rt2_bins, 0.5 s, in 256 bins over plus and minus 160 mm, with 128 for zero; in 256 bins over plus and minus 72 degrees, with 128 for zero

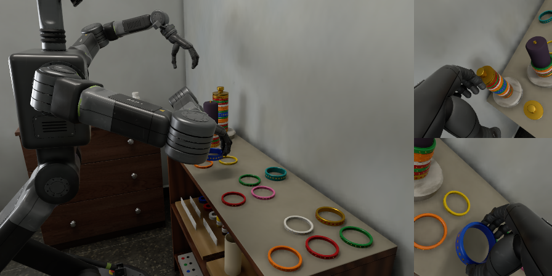R 458 -86 82, 0 1 -100, 99 10 0, 64, tips 15 9 124, 21 89 126, 4 87 125, -13 81 122, -27 83 109. L 485 331 332, 0 0 -100, -86 51 0, 67, tips 15 -6 124, 21 -88 125, 4 -88 125, -13 -88 121, -27 -90 108. Base. Camera 119 -982 475, 32 89 -34, 94 -34 -1

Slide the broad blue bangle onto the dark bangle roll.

0 146 178 200 128 128 130 124 128 128 128 128 128 128 128 128 128 128 128 128 128 128 128 128 128 128 128 128 128 76 128 128 128 128 128 128 128 128 128 128 128 128 128 128 128 128 128 128
